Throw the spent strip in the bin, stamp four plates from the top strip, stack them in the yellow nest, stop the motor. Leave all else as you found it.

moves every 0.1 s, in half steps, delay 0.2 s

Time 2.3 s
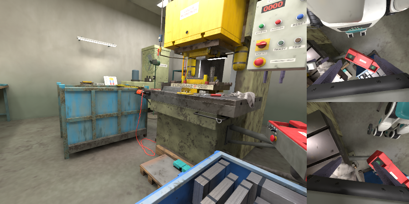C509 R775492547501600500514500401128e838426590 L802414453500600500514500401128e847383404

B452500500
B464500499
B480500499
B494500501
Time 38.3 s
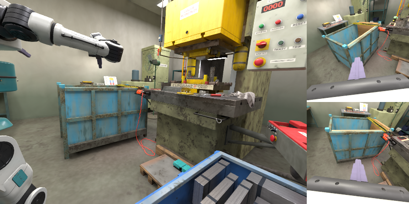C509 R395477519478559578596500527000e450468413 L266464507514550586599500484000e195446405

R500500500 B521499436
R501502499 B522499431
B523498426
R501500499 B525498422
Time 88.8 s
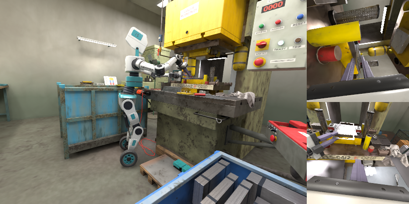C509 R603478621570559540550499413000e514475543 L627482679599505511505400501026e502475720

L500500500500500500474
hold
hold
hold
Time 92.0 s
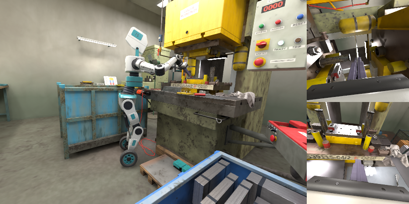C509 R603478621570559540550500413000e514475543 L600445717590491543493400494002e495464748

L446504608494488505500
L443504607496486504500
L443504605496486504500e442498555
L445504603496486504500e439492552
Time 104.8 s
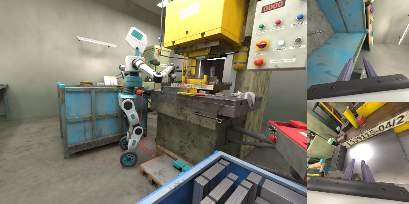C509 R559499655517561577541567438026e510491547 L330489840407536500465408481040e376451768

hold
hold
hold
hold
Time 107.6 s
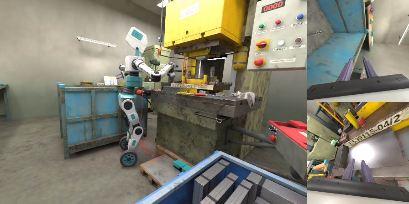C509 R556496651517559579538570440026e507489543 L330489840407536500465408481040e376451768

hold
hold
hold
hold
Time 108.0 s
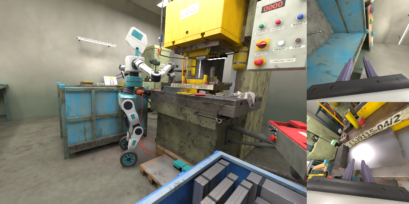C509 R556496651517559579538570440026e507489543 L330489840407536500465408481040e376451768

R500506497508502503500 L525494513497510500500
R499512493517506507500 L554490527496520501500
R499520490522508510500 L577484535496526501500
R498522489526508511500 L593480543493532501500
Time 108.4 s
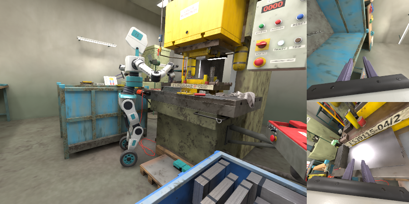C509 R556496651517557580537572441026e505490542 L331489841407536502464408483040e376450768

R499524487529508514500 L601480546493536501500
R501524486529510514500 L602480545493536501500
R501524486529510514500 L603480542493536501500
R499524487530510513500 L604482541493536501500e514502512
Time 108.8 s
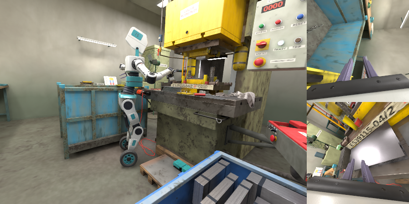C509 R555501649517543589527585454026e495494536 L351485850409536522463407495040e378448769

R501524486530510513500e443550514 L606480537494536503500
R501526486529510514500e446554521 L607480533496536501500
R499526484529508514500e448552526 L609480529496536501500
R502524485528508513497e450548531 L609480526496536501500
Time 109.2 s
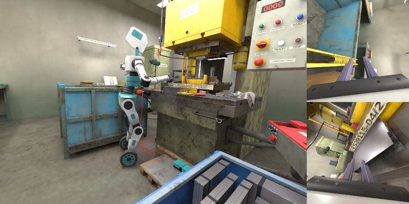C509 R556506645521524595515595473026e482503537 L374481859418537544464407510040e381448772

R503526495525508513500 L611480524497538503500
R507520507522508510500 L611480522497538503500
R510514526514506506500 L612480517499536501500
R512510540507502505496 L614480513499536501500
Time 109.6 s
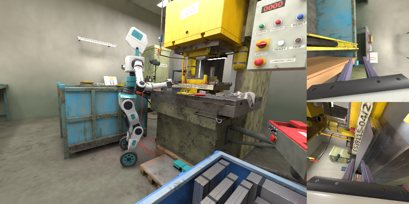C509 R556512643526506596504600493026e472513544 L398476864433537564470407523040e384448774

R513506542 L616480509499538501500
R511504536500500500478 L616478506500538500500
R506502522 L616478501500536500500
L618480496501536501500
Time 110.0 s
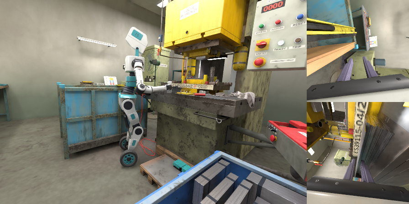C509 R558514650528499596500600500022e473518551 L423472867452538579479408531040e389448777

L618480494501538501500
L618478491501538501500
L618478485503536500500
R501498499 L617480484503536500500
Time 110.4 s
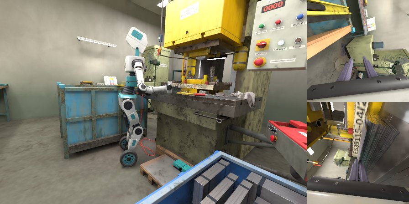C509 R559514653528500596500600500002e475519552 L449467867476537589489407536040e395450780

R500482494 L617480481503538500500
R501460489 L616478479503538500500
R502438485 L612478475504536499500
R504424486506500497500 L605476473506536497500
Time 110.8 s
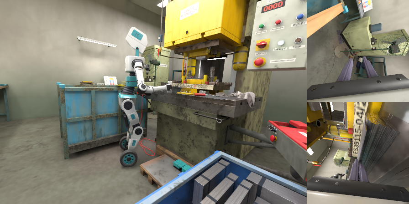C509 R559514652528501596499600499002e475518551 L474463863501536593499407536040e402451783

R505412488506498497500 L599478470506538497500
R508402490506494497500 L591478467506538497500
R513396499503488497500 L583478463509536498500
R516398512503482497500e574472511 L576478462510536496500
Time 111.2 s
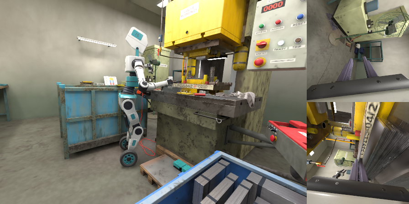C509 R560499649528501596499600499002e479511544 L498458857526533591508406532040e408453785

R522400521504478499500e585478531 L569478460510536496500
R521402527506476497500e587476543 L560478457512536495500
R521402524506478497500e584468546 L552478453513536494500
R519408521504480499500e575466548 L544480450513536494500
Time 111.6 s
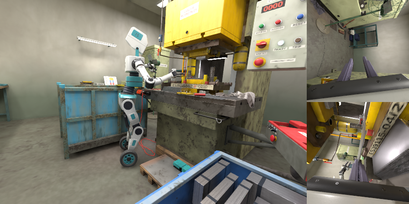C509 R563478651514502599499600499002e496503545 L515453849550526582514404523040e409453786

R515426516504486499500 L535480447513534494500e473498494
R512446513506490497500 L530478446513534494500e474500492
R507470507504496499500 L521476443516534494500
L516480440517532492500
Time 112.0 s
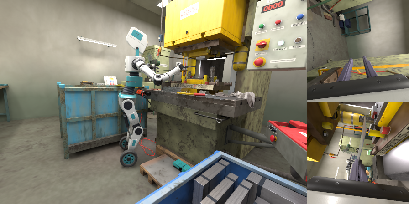C509 R567460656497501600500600499002e513495555 L525449838571516569514401509040e404452784

L509482435516532491500
L505482434513534491500
R499496499504500499500 L504482432513534491500
L505486431515534492500
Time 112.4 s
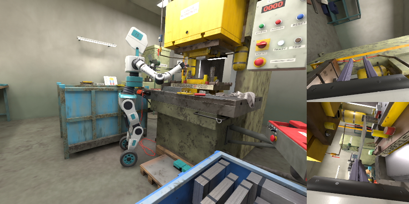C509 R568457657495501600500600499002e515494556 L529444825586505550509401494040e397451782

L507488427513536494500
R500494500504500499500 L507490424510536493500
L507496418509536495500
L509498414507536496500
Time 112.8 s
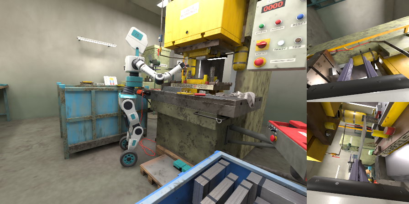C509 R568457657495501600500600499002e515494556 L531441810596495527500401483040e392451779

L510500413506536497500
L513504410503538500500
L512508409501538501500
L512512406501538501500
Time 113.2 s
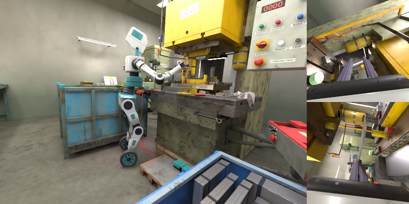C509 R568457657495500600500600500002e515494556 L533440791600492500492403479040e391451779

L514512404500536503500
R500496500506500500500 L515514406498536504497
L515518406497538505497
L515520406495536507500
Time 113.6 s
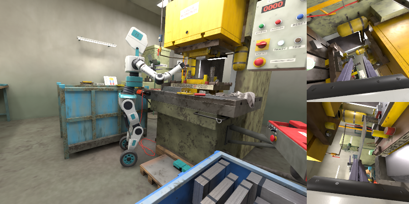C509 R568457657495500600500600500002e515494556 L536442771596493472488403481040e396450781

L515522403494536508500
R497496500 L515522403495536510500
L516522405495534510500
L514522404495534510500
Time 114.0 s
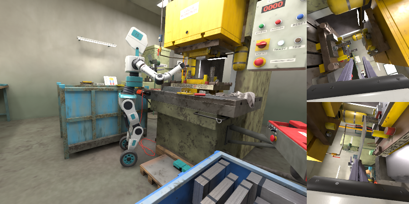C509 R568457657495500600500600500002e515494557 L539447750585496447488401488037e407453785

L512522406494536508500
L513522407494536508500
L513520407495534510500
L512518414495532510500
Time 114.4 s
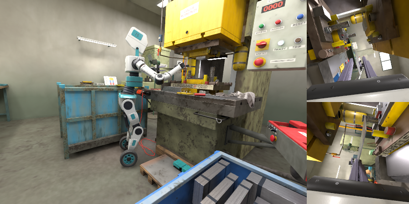C509 R568457657495500600500600500002e515494557 L543452729568499427493400495037e422460788

L508514431495526507500
L505512452497518505500
L501506475
L499500493500502500500
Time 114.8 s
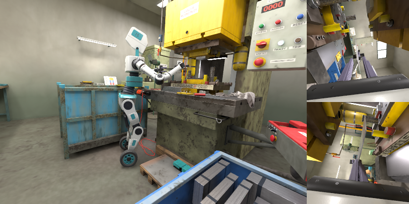C509 R568457657495500600500600500002e515494557 L545456711549500413499400500037e440466786

hold
hold
hold
hold
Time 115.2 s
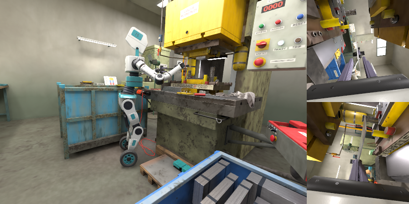C509 R568457657495500600500600500002e515494557 L546457707545500411500400500037e443467786

hold
R500494500
hold
hold
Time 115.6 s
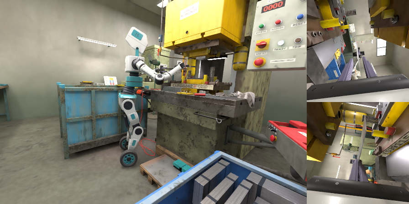C509 R568457657495500600500600500002e515494557 L546457708545500411500400500037e443467786

hold
hold
hold
hold
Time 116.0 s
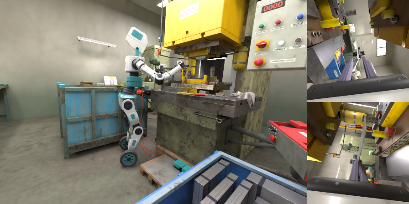C509 R568457657495500600500600500002e515494557 L546457708545500411500400500037e443467786

L510500481500500500497
L519500459500500500496
L527500441
L532500437
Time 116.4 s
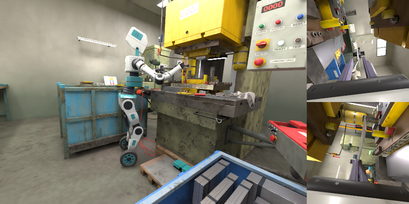C509 R568457657495500600500600500002e515494557 L546457706545500411500400500037e444467785

L533500435
L532500437
L525500448
L518500463500498500494
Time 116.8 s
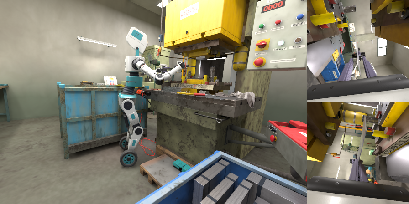C509 R568457657495500600500600500002e515494557 L553457693545500411500400500037e454469782

L508500482
hold
hold
L499498501500500500470
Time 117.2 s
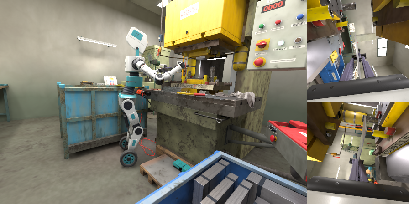C509 R568457657495500600500600500002e515494557 L558457684546500411500400500030e461469779

hold
hold
hold
hold
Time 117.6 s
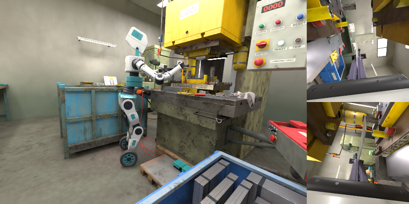C509 R568457657495500600500600500002e515494557 L557457684546500411500400500002e461469779

hold
hold
hold
hold
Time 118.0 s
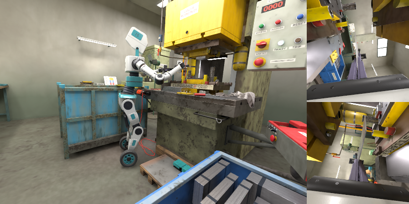C509 R568457657495500600500600500002e515494557 L557457684546500411500400500002e461469779

hold
hold
hold
hold
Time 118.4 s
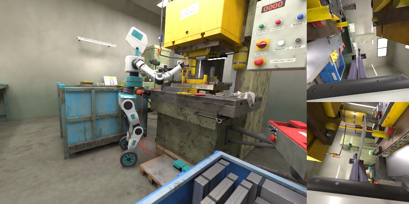C509 R568457657495500600500600500002e515494557 L557457684546500411500400500002e461469779

R497498500500500500528
L499500499
hold
hold
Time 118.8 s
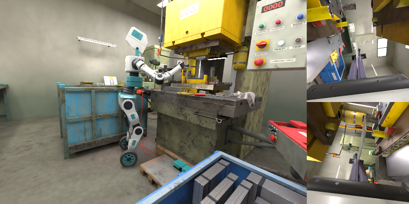C509 R568457657495500600500600500002e515494556 L557457684546500411500400501002e461469779

L500488500
R500502500
hold
hold
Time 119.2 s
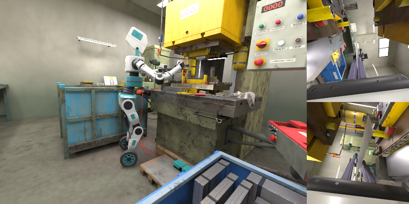C509 R568456657495500600500600500030e515494556 L557458684546503411502400498002e461467779

R499500490
R499502466499500499500
R503502444496502496500
R506504435492508488500
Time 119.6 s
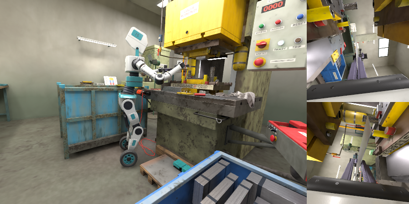C509 R568457656495500600500600500030e515494556 L558458684546502411501400498002e461468779

R506504438487512479497
R507504451486514475500
R506504462484516474500 L503496497496498496500
R507504466483516472500 L516498491496488496500
